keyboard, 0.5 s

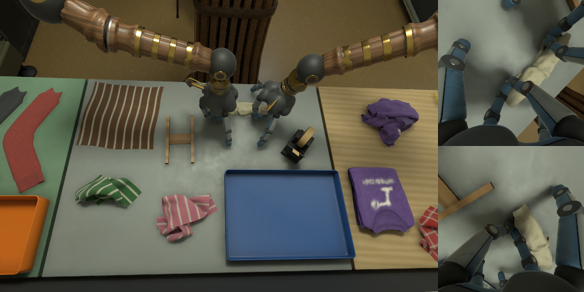R 49 778 435, 3 100 0, 94 -3 35, 0, tips 0 -7 180, 116 0 177, 0 9 179, -116 0 177. L 199 772 443, -34 94 0, -94 -34 -7, 0, tips 0 7 181, 116 0 177, 0 -11 180, -116 0 177. Base. Camera 800, 6 93 37, 100 -7 0

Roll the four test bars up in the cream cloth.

R> a3 r9 s2 e2 l2
